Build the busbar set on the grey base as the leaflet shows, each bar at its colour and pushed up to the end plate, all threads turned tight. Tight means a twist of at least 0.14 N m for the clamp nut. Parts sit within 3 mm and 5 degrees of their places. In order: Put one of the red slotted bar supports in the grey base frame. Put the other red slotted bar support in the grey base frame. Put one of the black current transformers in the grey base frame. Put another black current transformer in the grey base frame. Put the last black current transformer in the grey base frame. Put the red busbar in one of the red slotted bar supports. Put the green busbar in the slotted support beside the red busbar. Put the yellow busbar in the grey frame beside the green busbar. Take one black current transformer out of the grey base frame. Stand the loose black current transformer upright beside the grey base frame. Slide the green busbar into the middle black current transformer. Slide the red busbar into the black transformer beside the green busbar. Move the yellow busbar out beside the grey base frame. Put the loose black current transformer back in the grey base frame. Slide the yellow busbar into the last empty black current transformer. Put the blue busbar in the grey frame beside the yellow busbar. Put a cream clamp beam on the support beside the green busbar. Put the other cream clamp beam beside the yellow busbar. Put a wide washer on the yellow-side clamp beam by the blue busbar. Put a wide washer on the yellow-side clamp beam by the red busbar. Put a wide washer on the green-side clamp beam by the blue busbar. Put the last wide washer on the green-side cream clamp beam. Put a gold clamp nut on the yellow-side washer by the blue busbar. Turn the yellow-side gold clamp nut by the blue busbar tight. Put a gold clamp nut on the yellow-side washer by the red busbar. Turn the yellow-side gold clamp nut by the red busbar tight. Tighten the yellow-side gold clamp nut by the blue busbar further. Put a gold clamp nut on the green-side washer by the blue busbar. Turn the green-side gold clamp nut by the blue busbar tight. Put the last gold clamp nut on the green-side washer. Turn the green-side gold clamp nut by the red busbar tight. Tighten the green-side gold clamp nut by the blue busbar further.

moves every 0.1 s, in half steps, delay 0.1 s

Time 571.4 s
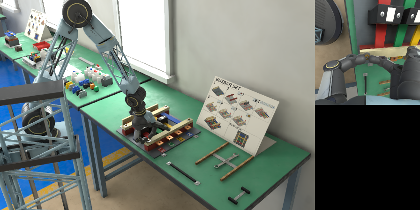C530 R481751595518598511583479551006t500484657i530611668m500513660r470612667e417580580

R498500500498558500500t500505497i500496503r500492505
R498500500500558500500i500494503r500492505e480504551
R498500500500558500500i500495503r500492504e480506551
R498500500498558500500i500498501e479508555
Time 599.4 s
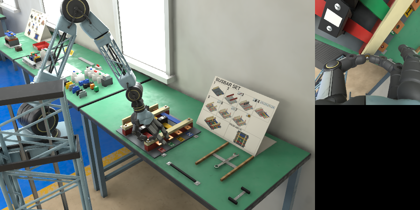C530 R481752595520598493592479468006t500484658i530594676m500514662r470602674e409584603

hold
R498502500500526500500
R498504500500552500500
R500504502498558500500
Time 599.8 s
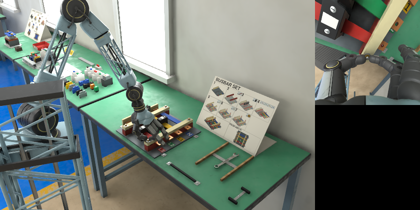C530 R481751595519598491588479456006t500484658i530594676m500514662r470601674e408584606

R500504500498538500500
hold
hold
R498504498500536500500
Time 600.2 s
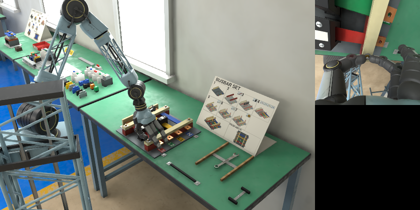C530 R481751595516598487576479438007t500484658i530594676m500514662r470601674e405588616

R500504498500570500500
R500504500498556500500m500474482
R500504500500522500500
hold
